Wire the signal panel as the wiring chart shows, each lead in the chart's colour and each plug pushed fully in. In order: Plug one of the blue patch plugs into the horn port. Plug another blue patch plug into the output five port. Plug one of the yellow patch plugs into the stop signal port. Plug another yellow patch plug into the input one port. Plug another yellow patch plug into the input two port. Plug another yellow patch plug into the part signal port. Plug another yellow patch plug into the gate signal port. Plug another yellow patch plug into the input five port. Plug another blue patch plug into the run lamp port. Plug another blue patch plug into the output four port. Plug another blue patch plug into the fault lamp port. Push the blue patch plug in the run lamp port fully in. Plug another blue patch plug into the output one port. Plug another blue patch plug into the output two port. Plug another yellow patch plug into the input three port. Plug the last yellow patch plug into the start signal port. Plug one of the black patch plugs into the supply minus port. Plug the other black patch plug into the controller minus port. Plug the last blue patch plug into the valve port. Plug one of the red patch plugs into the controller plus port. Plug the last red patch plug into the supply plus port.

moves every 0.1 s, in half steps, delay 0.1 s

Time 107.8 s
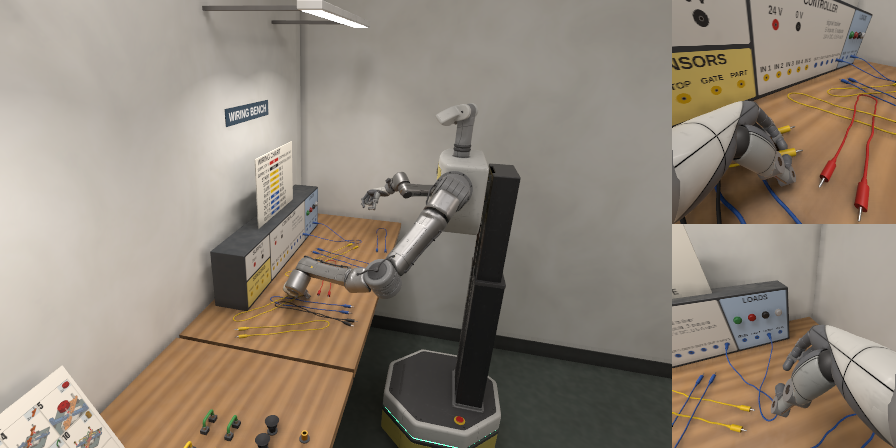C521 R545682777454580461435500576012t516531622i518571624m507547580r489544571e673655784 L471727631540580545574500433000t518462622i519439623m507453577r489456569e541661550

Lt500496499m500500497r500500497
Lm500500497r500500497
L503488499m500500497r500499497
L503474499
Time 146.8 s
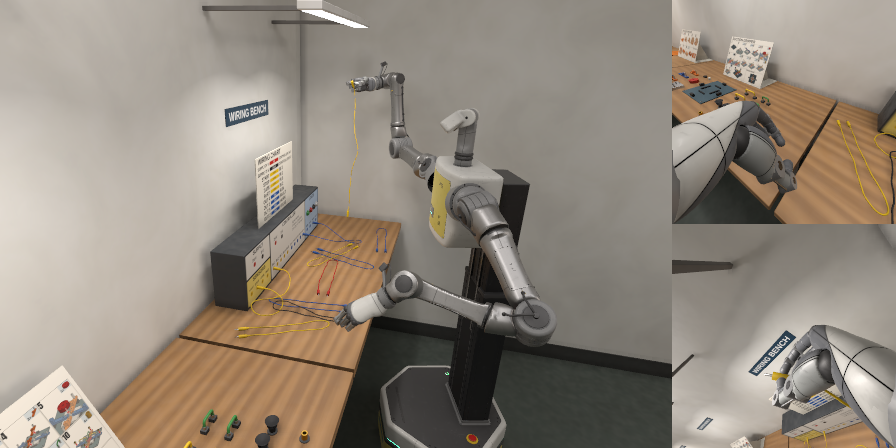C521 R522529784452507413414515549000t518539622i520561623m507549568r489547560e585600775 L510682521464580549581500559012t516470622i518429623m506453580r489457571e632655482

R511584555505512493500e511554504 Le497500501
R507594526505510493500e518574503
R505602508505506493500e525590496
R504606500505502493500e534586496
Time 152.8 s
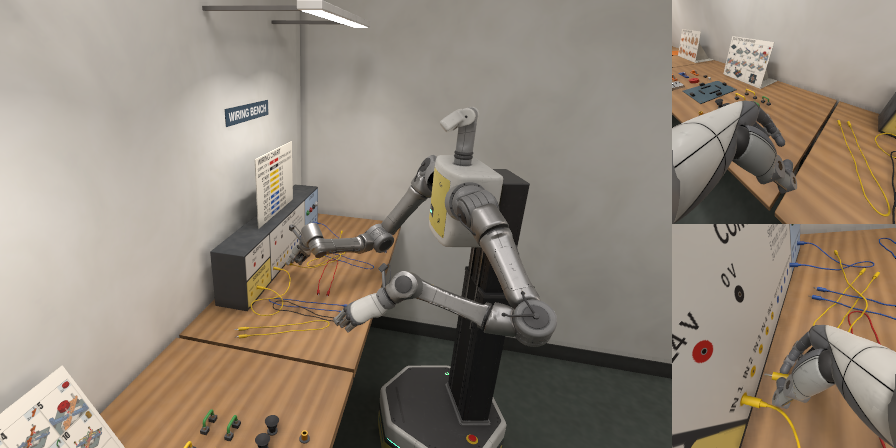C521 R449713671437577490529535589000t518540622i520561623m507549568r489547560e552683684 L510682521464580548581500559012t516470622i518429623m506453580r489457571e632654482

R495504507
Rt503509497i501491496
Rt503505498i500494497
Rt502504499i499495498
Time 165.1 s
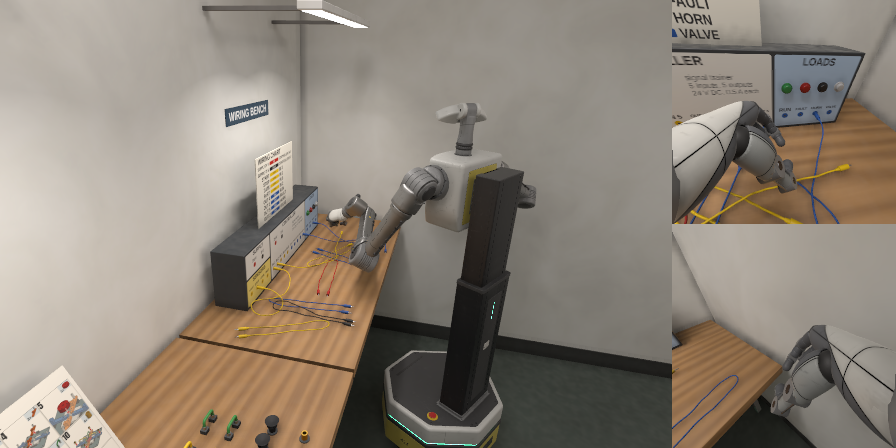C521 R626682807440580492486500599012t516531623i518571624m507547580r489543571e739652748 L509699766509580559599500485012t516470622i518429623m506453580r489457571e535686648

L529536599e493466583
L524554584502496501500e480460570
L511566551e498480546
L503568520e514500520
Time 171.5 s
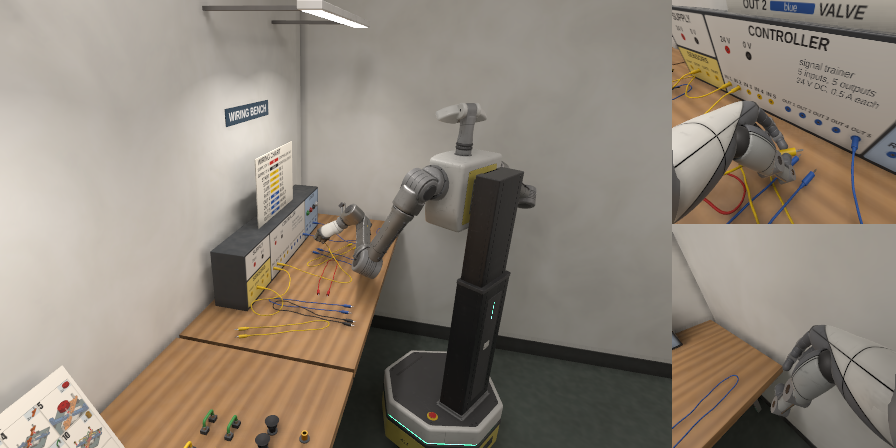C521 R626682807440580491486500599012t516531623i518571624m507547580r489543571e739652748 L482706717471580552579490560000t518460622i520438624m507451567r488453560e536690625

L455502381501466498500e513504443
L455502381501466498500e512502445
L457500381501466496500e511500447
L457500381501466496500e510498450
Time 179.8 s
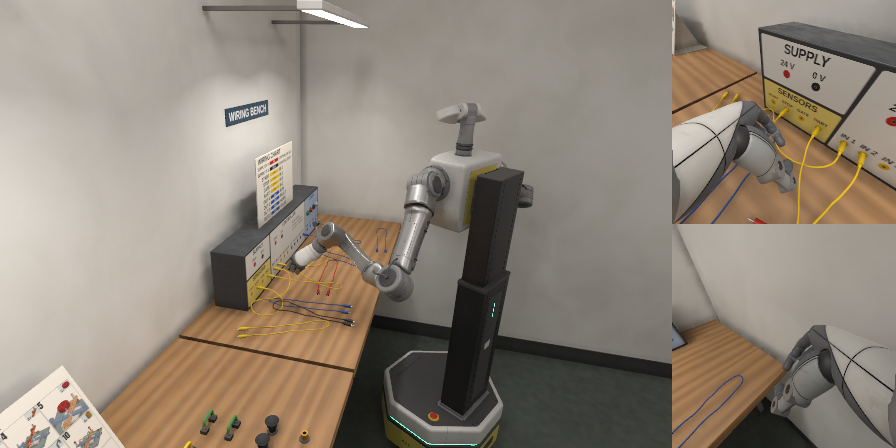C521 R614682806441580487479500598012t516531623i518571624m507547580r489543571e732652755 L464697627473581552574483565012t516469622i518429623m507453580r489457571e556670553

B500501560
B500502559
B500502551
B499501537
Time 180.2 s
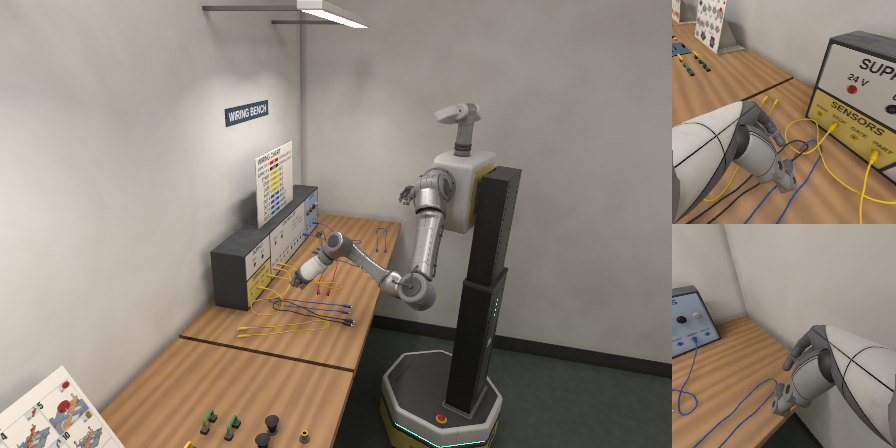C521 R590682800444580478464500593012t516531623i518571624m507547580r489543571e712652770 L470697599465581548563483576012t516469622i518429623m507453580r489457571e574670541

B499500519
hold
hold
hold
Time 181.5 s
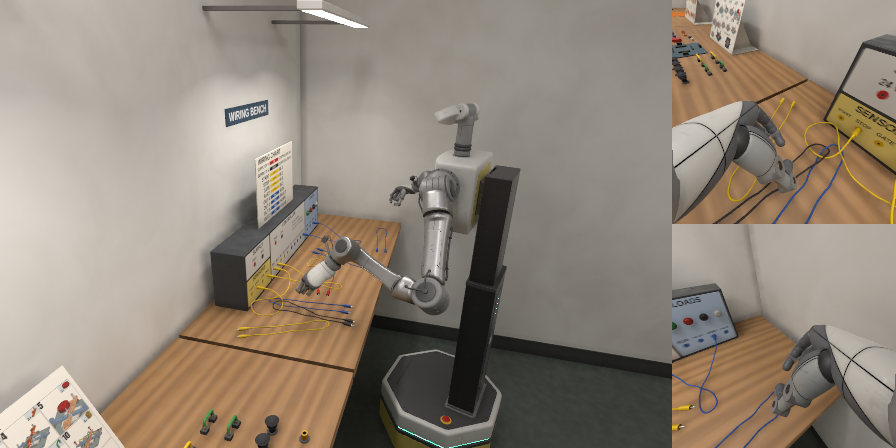C521 R582682797445580475459500591012t516531623i518571624m507547580r489543571e708652772 L475697599466581548566484574012t516469622i518429623m507453580r489457571e577671540

L535502605499536502500e482510515
L540502611499538502500e477514521
L542502616500538504500e472516524
L542502616500538504500e468518529
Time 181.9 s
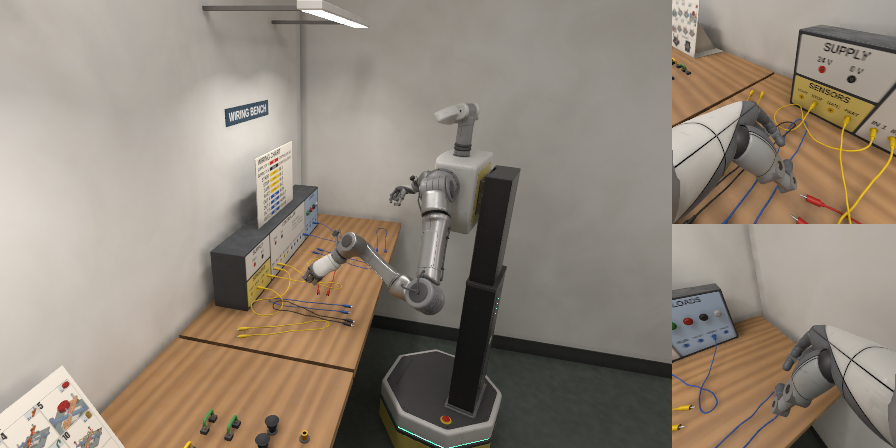C521 R582682797445580475459500591012t516531623i518571624m507547580r489543571e708652772 L485698626479581555585488551012t516469622i518429623m507453580r489457571e572675544

L540502615501540503500e463518535
L540502615501540503500e459518540
L540502615501538503500e456518543
L540502615501538503500e454518549
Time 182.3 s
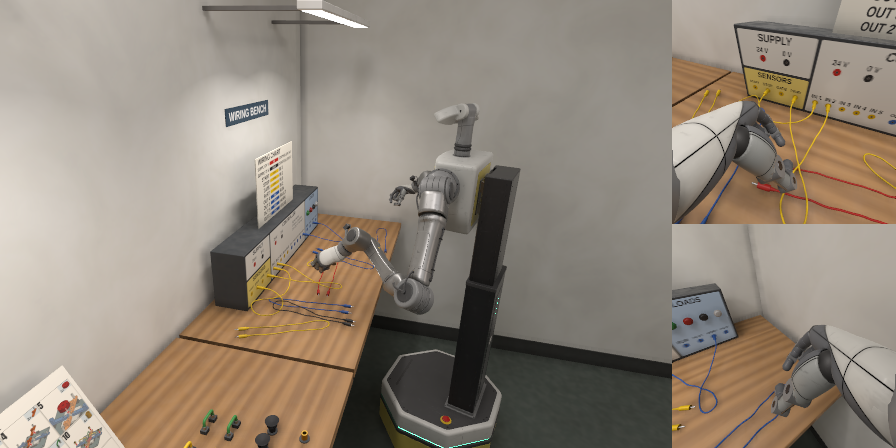C521 R582682797445580475459500591012t516531623i518571624m507547580r489543571e708652772 L493699649491581558595490529012t516469622i518429623m507453580r489457571e564679554

L539504617501540503500e452518555
L539502617501540503500e450518558
L540502615503538503500e449514562
L539502617503538503500
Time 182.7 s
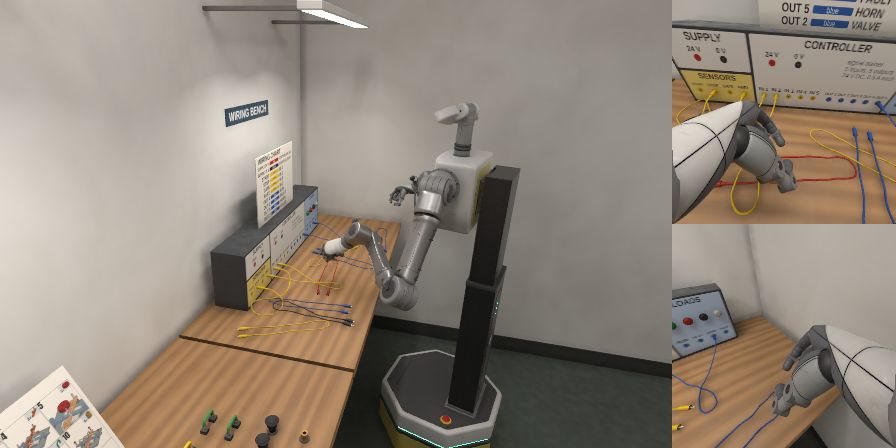C521 R582682798445580475459500591012t516531623i518571624m507547580r489543571e708652772 L502700675506581558600493500012t516469622i518429623m507453580r489457571e553683567

L539500617503540503500
L539500617504540501500
L540502615504538501500e447500578
L540502615503538503500e448494583
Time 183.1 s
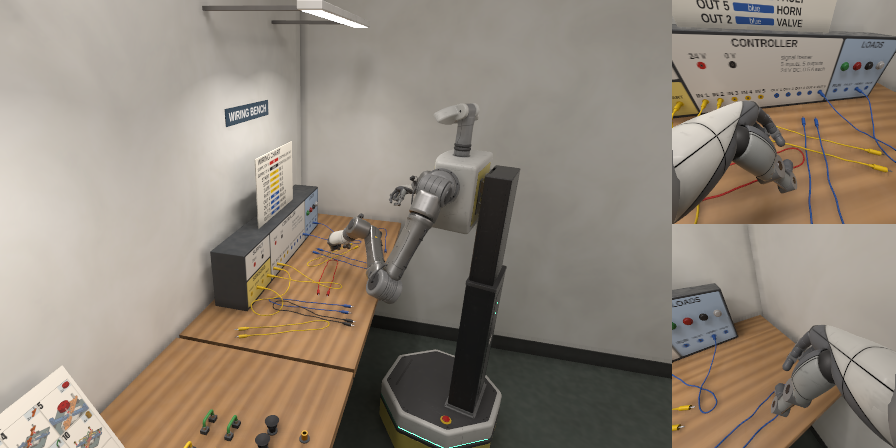C521 R583682798445580475459500591012t516531623i518571624m507547580r489543571e708652772 L512701701521581555596495471012t516469622i518429623m507453580r489457571e542685584

L539502617503538503500e452490589
L539504617504538501500e455486592
L539518613504538501500e460486590
L534534602506536502500e470486581
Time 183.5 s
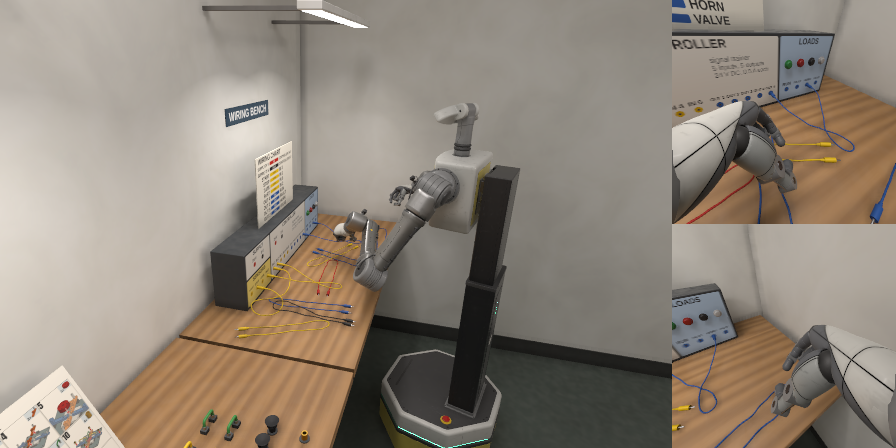C521 R583682798445580475459500591012t516531623i518571624m507547580r489543571e708652772 L521703727534580548584497445012t516469622i518429623m507453580r489457571e532682604

L522552568506530502500
L508564531504522501500
L502554507
L501534498502502501500
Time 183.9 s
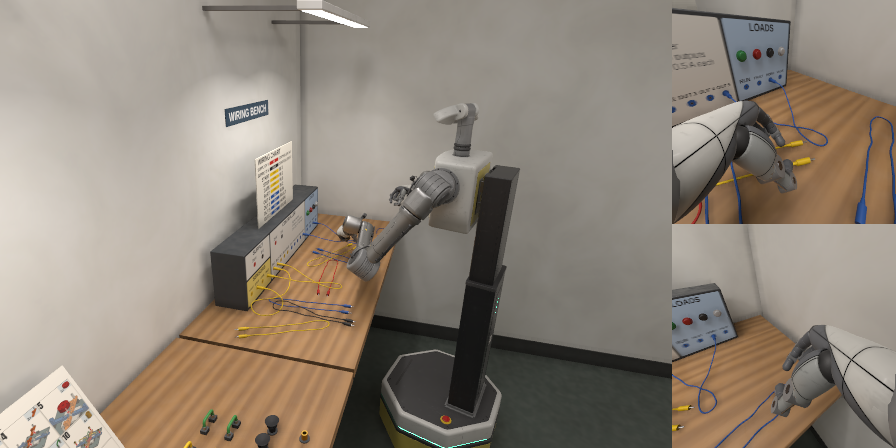C521 R582682798445580475459500591012t516531623i518571624m507547580r489543571e708652772 L525716739543580542571500429012t516469622i518429623m507453580r489457571e530681611

L501516498
hold
L499500497
hold
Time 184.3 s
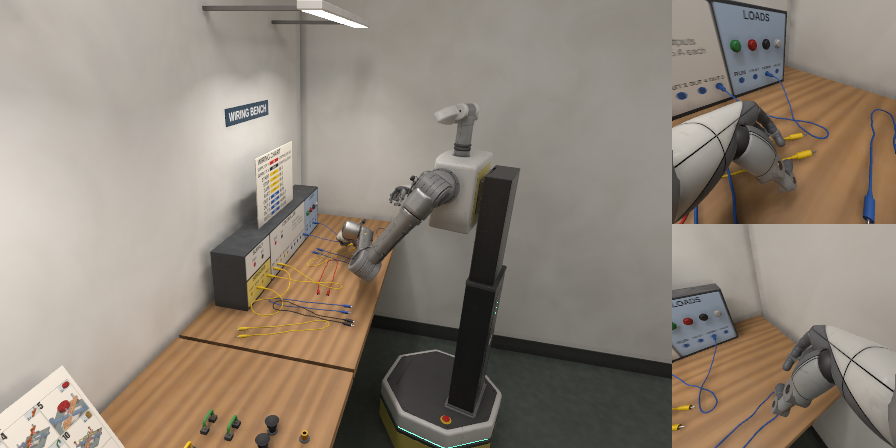C521 R583682798445580475459500591012t516531623i518571624m507547580r489543571e708652772 L526718740542580542571500429012t516469622i518429623m507453580r489457571e531682612

hold
L501498498
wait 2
L500498496
hold
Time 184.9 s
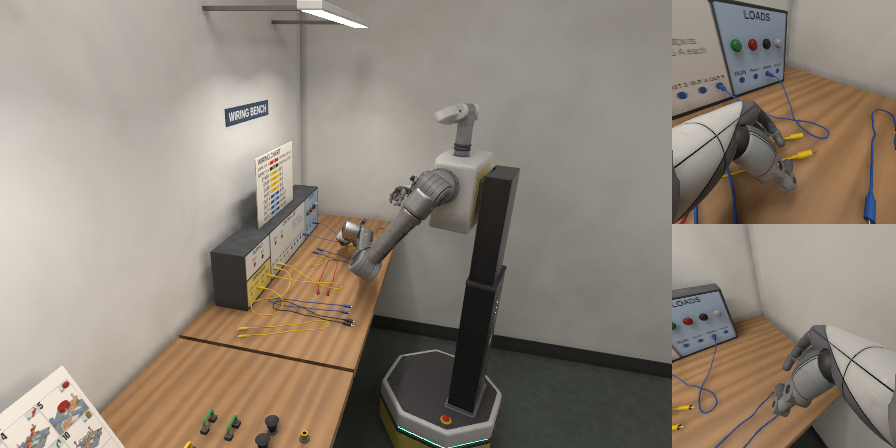C521 R583682798445580475459500591012t516531623i518571624m507547580r489543571e708652772 L525718740542580542571500429012t516469622i518429623m507453580r489457571e531682611

hold
hold
L508502512
L518506526500502500500
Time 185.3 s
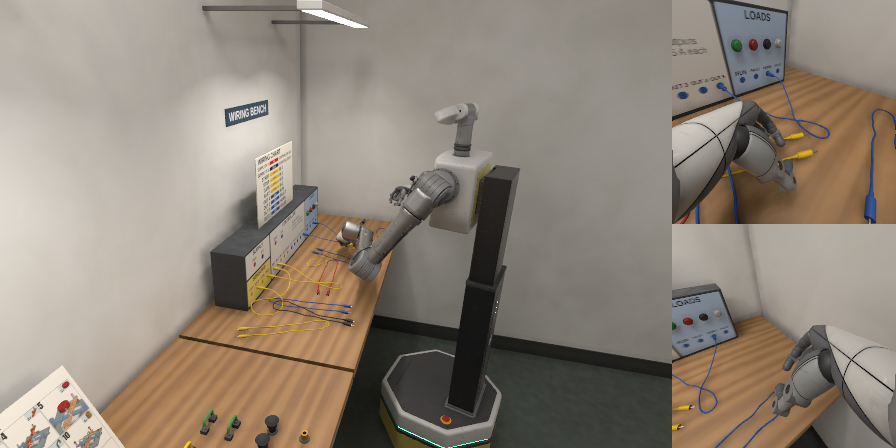C521 R583682798445580475459500591012t516531623i518571624m507547580r489543571e708652772 L525718740542580542571500429012t516469622i518429623m507453580r489457571e532682612

L523510534
L525516535
L519522524
L509524510
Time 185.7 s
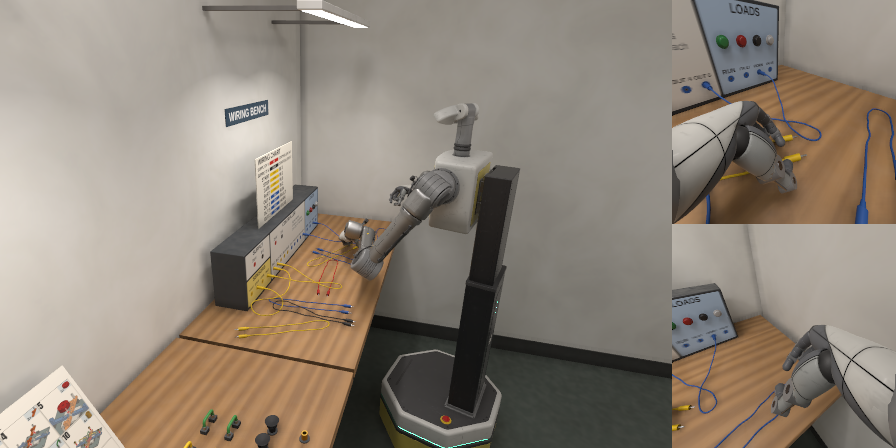C521 R583682798445580475459500591012t516531623i518571624m507547580r489543571e708652772 L530722747543580542570500428012t516469622i518429623m507453580r489457571e536684620

L504520501
L501516496
L501510496
L501504498
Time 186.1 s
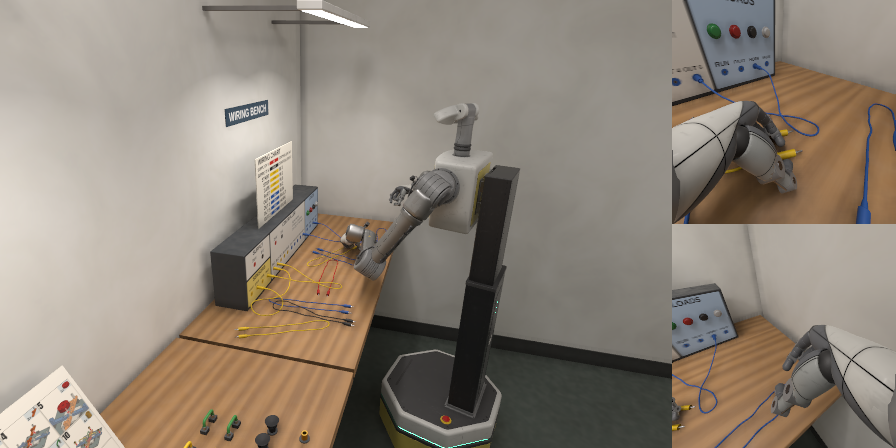C521 R583682798445580475459500591012t516531623i518571624m507547580r489543571e708652772 L531727748543580542570500429012t516469622i518429623m507453580r489457571e538685620

hold
hold
Lt500497500i500503500
Lt501496500i501504500
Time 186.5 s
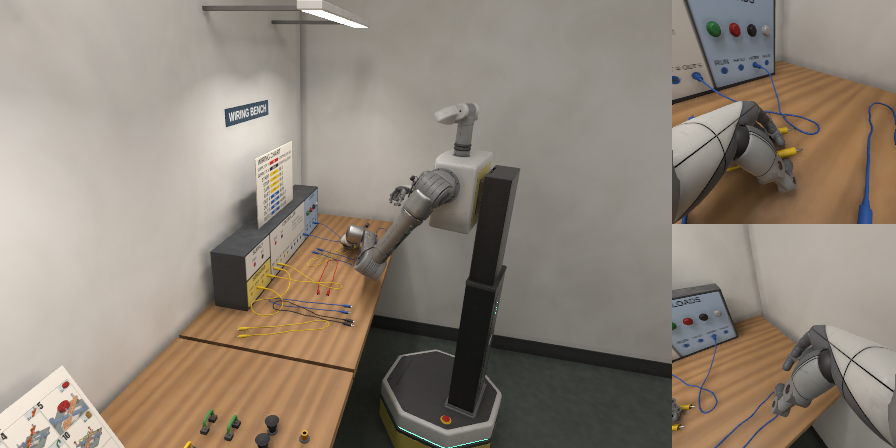C521 R583682798445580475459500591012t516531623i518571624m507547580r489543571e708652772 L531727748543580542570500429012t516469622i518429623m507453580r489457571e538685620

Lt501496500i501504500
Lt501496500i501504500
Lt501496500i500504500
Lt501496500i500504500
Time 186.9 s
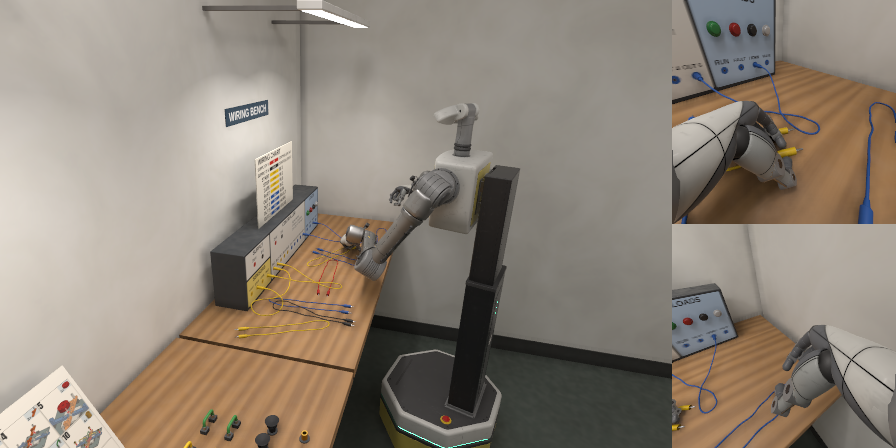C521 R583682798445580475459500591012t516531623i518571624m507547580r489543571e708652772 L531727748543580542570500429004t517464622i519435623m507453580r489457571e538685620

Lt501496500i500504500
Lt500496500i500504500
Lt500498500i500502499
L501500498t500495498i501506497m500500497r500500497
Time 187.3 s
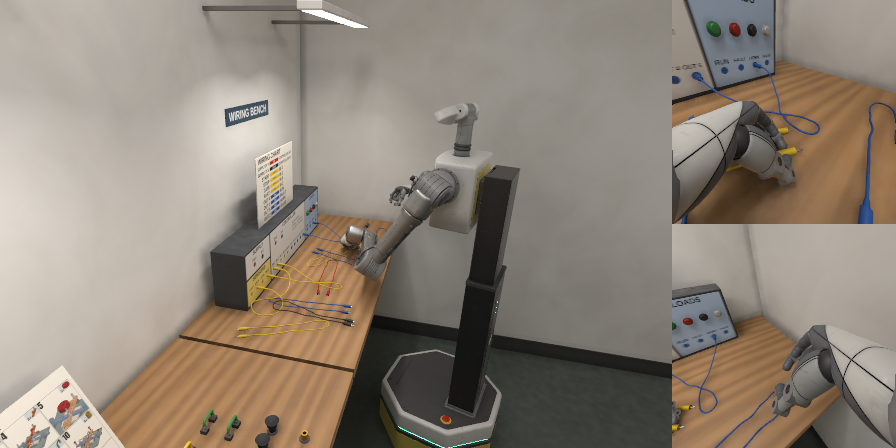C521 R583682798445580475459500591012t516531623i518571624m507547580r489543571e708652772 L531727748543580542570500429000t518461622i519437624m507453580r489457571e538685620

Lt501490496i502511494
Lt501490496m500500496r500500497
Lt501489496i502510495m500500497r500500497
Lt501489496m500500497r500500497
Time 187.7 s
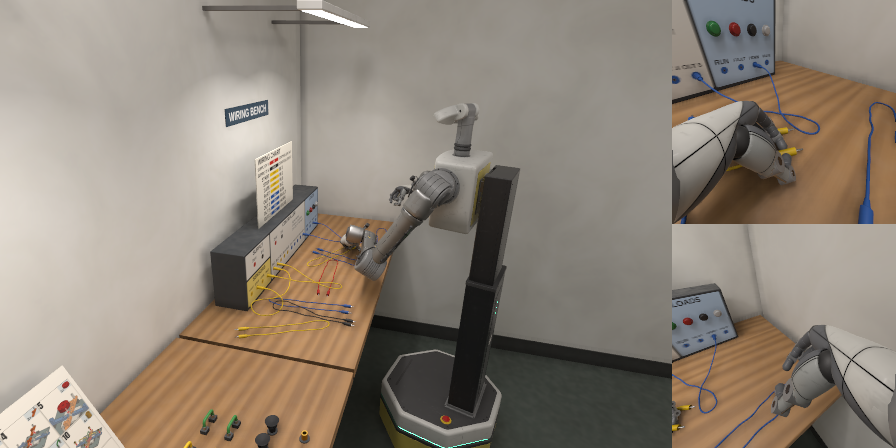C521 R583682798445580475459500591012t516531623i518571624m507547580r489543571e708652772 L531727748543580542570500429000t518461622i519438623m507453576r489456568e538685620

Lt501489496m500500497r500500497
Lt501490496m500500497r500499497
Lt501490496m500500497r500499497
Lt501490496m500500497r500499497
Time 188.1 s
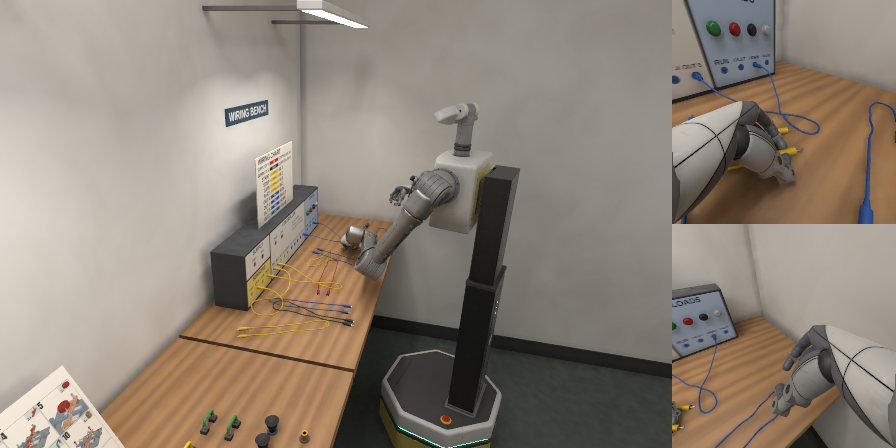C521 R583682798445580475459500591012t516531623i518571624m507547580r489543571e708652772 L531727748543580542570500429000t518460621i519438623m507453572r489456564e538685620

Lt501490497m500500497
Lt501490497m500499498r500499498
Lt501490497m500499498
Lt501490496m500499499r500498499
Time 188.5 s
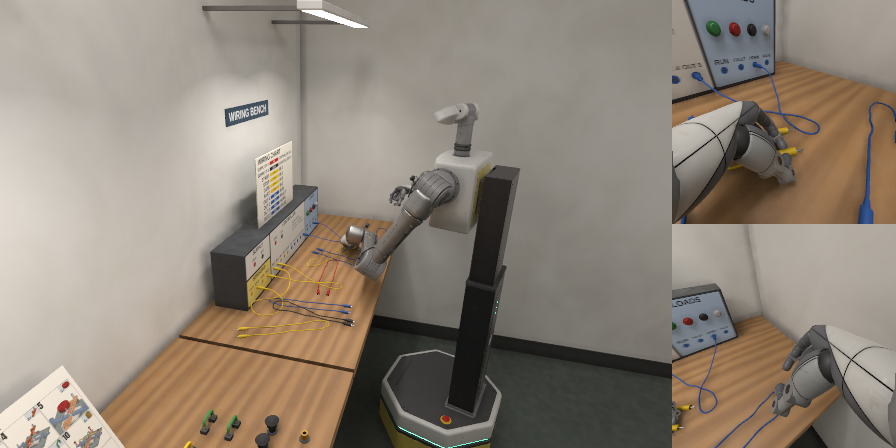C521 R583682798445580475459500591012t516531623i518571624m507547580r489543571e708652772 L531727748543580542570500429000t518460622i519438623m507452569r489455561e538685620

Lt501490496m500499499
Lt501490496
Lt501490497
Lt501490497
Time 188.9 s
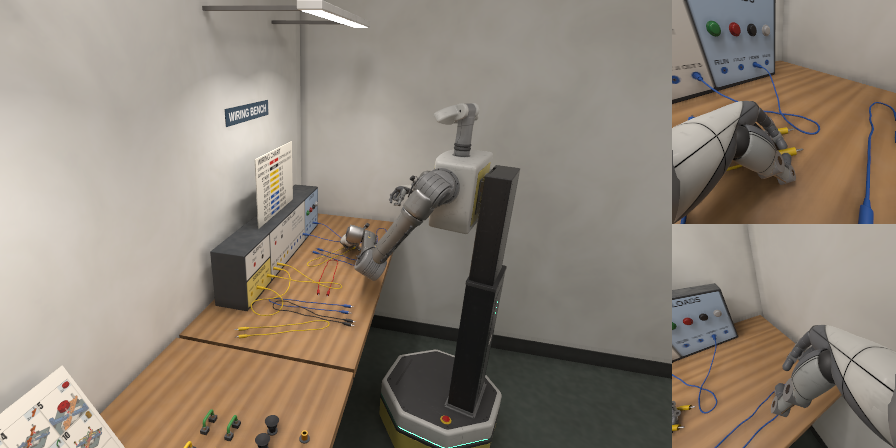C521 R583682798445580475459500591012t516531623i518571624m507547580r489543571e708652772 L531727748543580542570500429000t518460621i519438623m507451568r489453560e538685620

L501492498t501490497
L501480498t501490496e485490501
L501460498t501490496e481488499
L501440498501498498500t501490496e483488500
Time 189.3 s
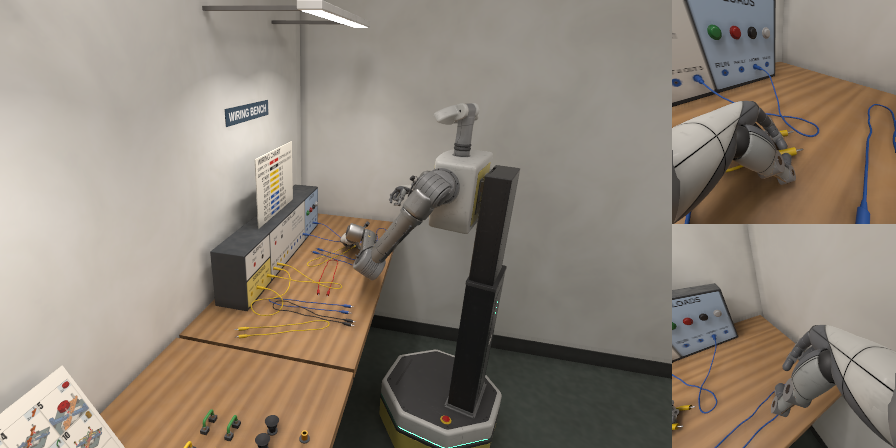C521 R582682798445580475459500591012t516531623i518571624m507547580r489543571e708652772 L531723748543580542570500429000t518460621i519438623m507451568r489453560e536684620

L501420496501494498500t501490496e482488502
L500396496500488500500t501490496
L495382492500486500500t501490496
L490380488500484500500t501490497
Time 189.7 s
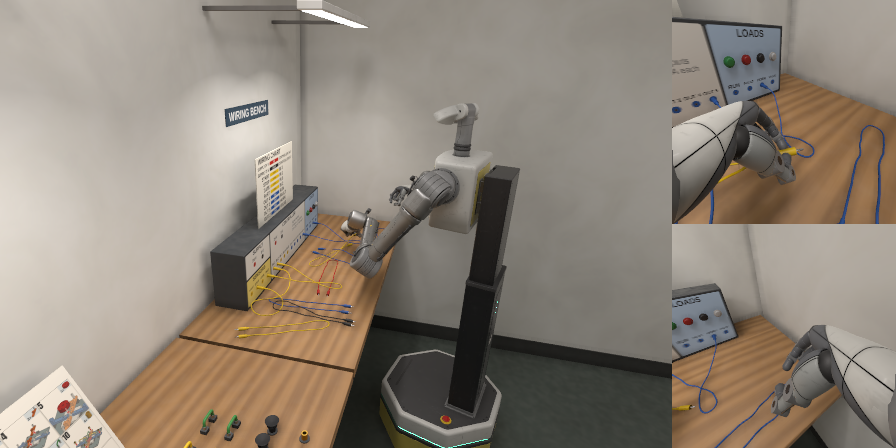C521 R583682798445580475459500591012t516531623i518571624m507547580r489543571e708652772 L530698747539580546577500436000t518460621i519438623m507451568r489453560e532682621

L483382483503484497500t501490497e474480512
L476384478509484493500t501490496e473480503
L468388471518484487500t501490496e482488491
L464392465525484484500t501490496e492496480
